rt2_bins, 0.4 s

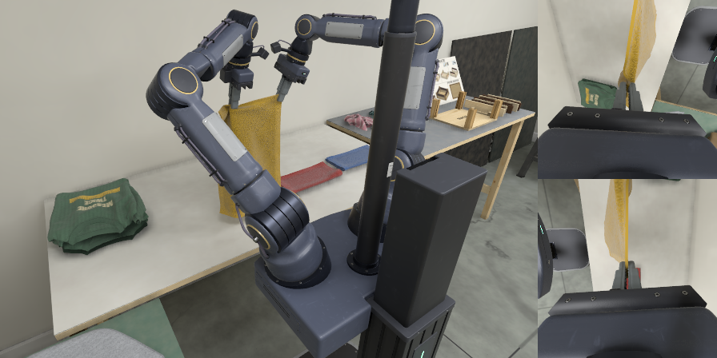R 465 -82 1267, 24 32 -92, 97 2 26, 3. L 464 87 1278, 26 6 -96, -97 -1 -26, 5. Base. Camera -436 527 1589, 74 -46 -50, -54 -84 -3

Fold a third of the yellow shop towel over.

0 97 122 121 128 134 127 242 97 125 121 144 133 133 246 128 128 128
